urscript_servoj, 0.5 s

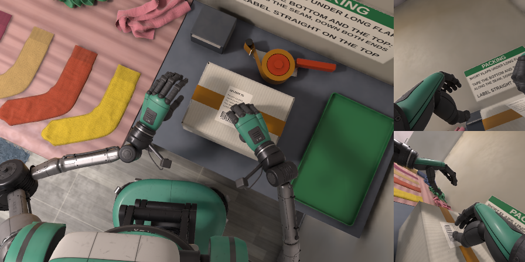R joints -16 37 18 134 70 -46 -24, 438 -215 164, 46 33 -83, 69 46 56, 12, tips 15 33 125, 21 60 125, 4 60 125, -12 61 122, -27 63 109. L joints 47 37 -73 121 133 47 -78, 496 -62 219, 72 -52 -45, -48 9 -87, 60, tips 15 -9 124, 21 -84 125, 4 -84 125, -13 -85 122, -27 -87 110. Torso joints 262. Base. Camera 269 -131 1199, 12 2 -99, 8 -100 -1
servoj([-0.2720, 0.6391, 0.3060, 2.3471, 1.2214, -0.8022, -0.4233]) # right
rq_move(222) # right
set_thumb([0.015, 0.033, 0.125]) # right
set_index([0.021, 0.060, 0.125]) # right
set_middle([0.004, 0.060, 0.125]) # right
set_ring([-0.012, 0.061, 0.122]) # right
set_little([-0.027, 0.063, 0.109]) # right
servoj([0.8271, 0.6493, -1.2792, 2.1133, 2.3135, 0.8224, -1.3689]) # left
rq_move(96) # left
set_thumb([0.015, -0.009, 0.124]) # left
set_index([0.021, -0.084, 0.125]) # left
set_middle([0.004, -0.084, 0.125]) # left
set_ring([-0.013, -0.085, 0.122]) # left
set_little([-0.027, -0.087, 0.110]) # left
set_torso([0.262])
set_base([0.000, 0.000, 0.0000])

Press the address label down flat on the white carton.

servoj([-0.2866, 0.6387, 0.3188, 2.3399, 1.2428, -0.7981, -0.4477]) # right
rq_move(224) # right
set_thumb([0.015, 0.033, 0.124]) # right
servoj([0.8282, 0.6496, -1.2788, 2.1144, 2.3161, 0.8234, -1.3710]) # left
set_thumb([0.015, -0.010, 0.124]) # left
set_index([0.021, -0.083, 0.125]) # left
set_base([0.000, 0.000, 0.0001])
